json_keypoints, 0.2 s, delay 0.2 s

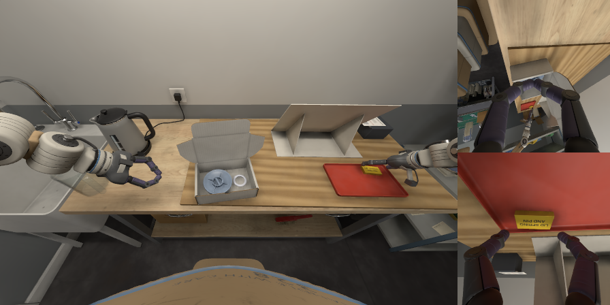R 492 -642 63, 49 -7 -87, 15 99 0, 84, tips 0 -51 146, 0 50 147. L 374 234 169, 30 -50 -81, 95 16 26, 0, tips 0 7 143, 0 -6 144. Base. Head 0 48. Camera 94 -1 594, 67 0 -75, 0 -100 0
{"right": {"points": [432.9, -633.9, 167.1, 484.6, -693.8, 63.1, 499.9, -591.1, 63.3], "thumb": [0.0, -50.6, 146.1], "index": [0.0, 49.9, 146.7]}, "left": {"points": [337.3, 294.5, 266.1, 383.3, 235.6, 171.7, 364.2, 232.4, 166.6], "thumb": [0.0, 6.9, 143.0], "index": [0.0, -5.9, 144.0]}, "base": [0.0, 0.0, 0.000], "head": [0.002, 0.839]}

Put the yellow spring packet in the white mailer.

{"right": {"points": [431.5, -633.3, 138.0, 484.3, -692.8, 34.2, 498.7, -589.8, 34.5], "thumb": [0.0, -50.1, 145.8]}, "left": {"points": [337.3, 294.5, 266.0, 383.3, 235.4, 171.8, 364.2, 232.1, 166.6], "thumb": [0.0, -3.7, 137.6], "index": [0.0, 11.3, 135.2]}, "head": [0.003, 0.837]}
